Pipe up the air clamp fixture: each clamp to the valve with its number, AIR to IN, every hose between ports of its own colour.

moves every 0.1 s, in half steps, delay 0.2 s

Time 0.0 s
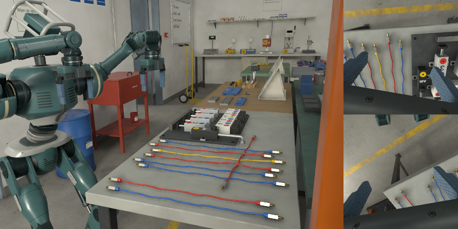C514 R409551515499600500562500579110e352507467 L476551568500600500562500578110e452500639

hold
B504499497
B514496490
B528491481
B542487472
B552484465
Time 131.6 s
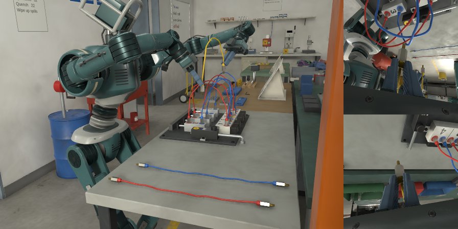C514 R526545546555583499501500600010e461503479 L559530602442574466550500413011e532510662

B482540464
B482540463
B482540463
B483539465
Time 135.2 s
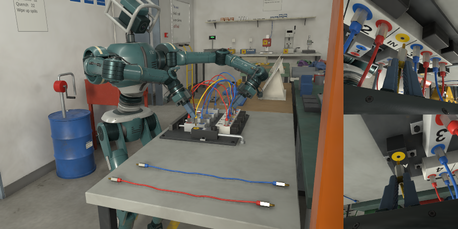C514 R522587574552583479537500593010e441525534 L573585615433574490515500401011e571527683

hold
hold
R498500499
hold
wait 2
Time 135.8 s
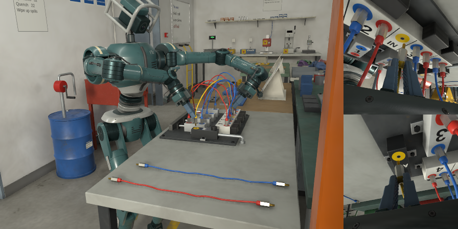C514 R522587574552583479537500593010e441525534 L573585615434574490515500401011e571527683

L501504506
L501508511
L501510508
L500510503
L500510500
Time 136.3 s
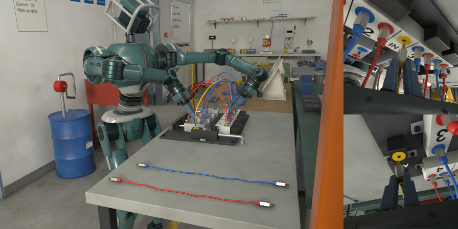C514 R522587574552583479537500593010e441525534 L573586617434574490515500401011e571527684

L500510500
L500514500
L500520500
L502524501
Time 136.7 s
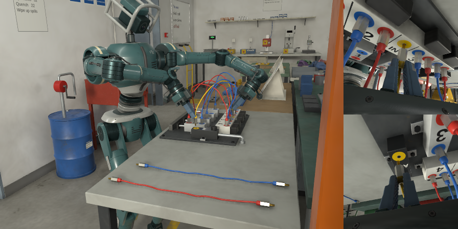C514 R522587574552583479537500593010e441525534 L573588617434574490515500401011e571528684

R501500498 L500530500
L499534502
L500542503
L500550503
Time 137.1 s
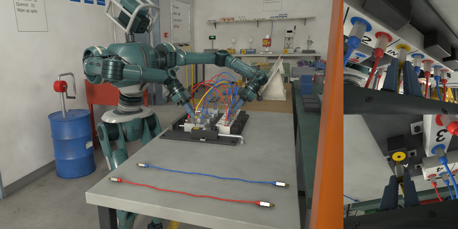C514 R522586574552583479537500593010e441525534 L573590617433573489515499401011e571529683

L500550503
hold
L498544503
L498522503
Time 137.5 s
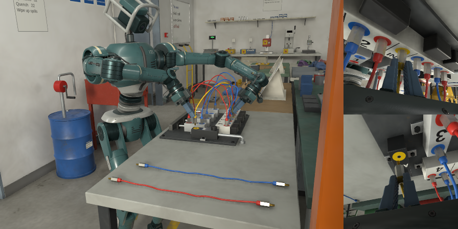C514 R521586574553582479537500593010e441525534 L573592617432572489515499401012e571530681

L499502502
L499496502
hold
hold
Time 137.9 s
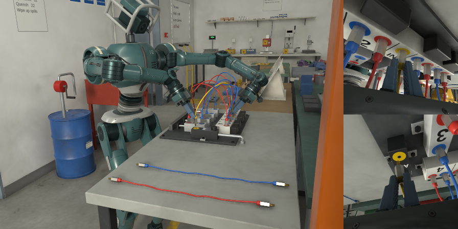C514 R522587574552583479537500593010e441525534 L573592617433574490515500401011e571530682

hold
L500500500500500500500
hold
hold
hold
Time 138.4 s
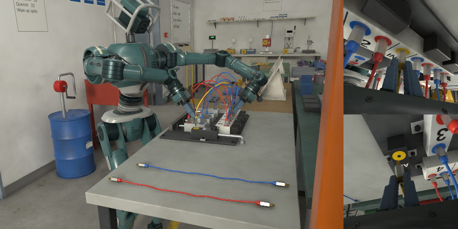C514 R522586574552583479537500593010e441525534 L573592617434575490515500401011e571530683

R502508504 L499498502500500500517
R504514505 L499496502
R504514505
R502510501
R500508500
